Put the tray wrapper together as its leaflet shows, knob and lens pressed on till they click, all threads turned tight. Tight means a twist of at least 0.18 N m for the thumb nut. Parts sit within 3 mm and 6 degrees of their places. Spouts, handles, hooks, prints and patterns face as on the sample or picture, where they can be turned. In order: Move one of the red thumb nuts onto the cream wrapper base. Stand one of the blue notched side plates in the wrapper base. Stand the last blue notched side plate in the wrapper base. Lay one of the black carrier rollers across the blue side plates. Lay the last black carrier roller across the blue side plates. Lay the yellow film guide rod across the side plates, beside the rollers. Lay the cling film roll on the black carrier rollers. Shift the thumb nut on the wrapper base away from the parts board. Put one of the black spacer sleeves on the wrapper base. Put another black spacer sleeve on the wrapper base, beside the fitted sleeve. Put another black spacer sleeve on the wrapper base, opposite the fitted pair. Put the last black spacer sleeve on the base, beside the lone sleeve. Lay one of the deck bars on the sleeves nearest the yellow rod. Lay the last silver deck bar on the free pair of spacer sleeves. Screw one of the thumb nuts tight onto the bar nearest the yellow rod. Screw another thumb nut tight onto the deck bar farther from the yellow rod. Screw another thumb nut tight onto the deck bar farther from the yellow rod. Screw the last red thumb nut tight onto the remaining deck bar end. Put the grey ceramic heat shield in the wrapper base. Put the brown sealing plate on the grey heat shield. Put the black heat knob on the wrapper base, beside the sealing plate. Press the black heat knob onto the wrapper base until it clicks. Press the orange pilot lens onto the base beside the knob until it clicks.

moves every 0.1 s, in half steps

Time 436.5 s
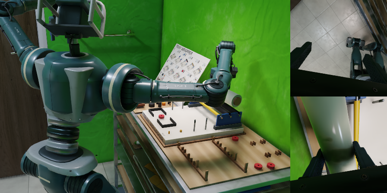C522 R589624562500600499409500458058e564595495 L388583643500600500586500449110e341541586

R511518561502528499500
R508522536502516499500
R502522514500506500500
R500512504500502500500
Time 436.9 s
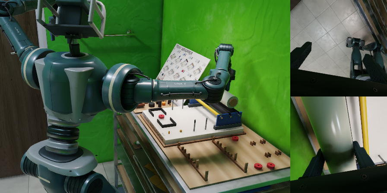C522 R591629569500600499405500468058e563595503 L388583643500600500586500449110e341541585

R500502500
hold
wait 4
R497496499
hold
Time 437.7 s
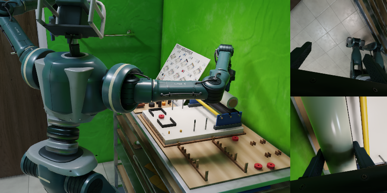C522 R591629569500600499405500468058e563595502 L388583643500600500586500449110e341541585

hold
hold
R500498500
R500502500
R500506500
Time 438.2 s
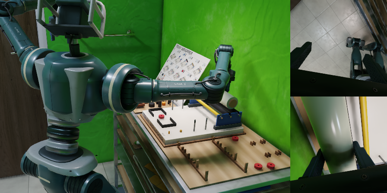C522 R590630569500600499405500468058e563596502 L388583643500600500586500449110e341541585

R500508500
R499508498
R499506498
R500506500
